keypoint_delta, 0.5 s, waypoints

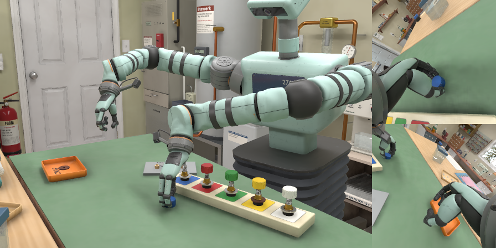R -231 283 1089, 16 98 -8, -43 0 -90, 14, tips 14 20 90, 14 58 92, 6 36 62. L -40 386 830, 0 100 0, 25 0 97, 29, tips 13 -18 104, 20 -60 105, 6 -60 106. Base. Camera 1263, 0 23 97, 100 0 0

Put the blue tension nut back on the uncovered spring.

R500500500502500504498500496t500499500i500500500m500500500 L500500500495501481505501518t500494499i500507500m500506498 B500500500
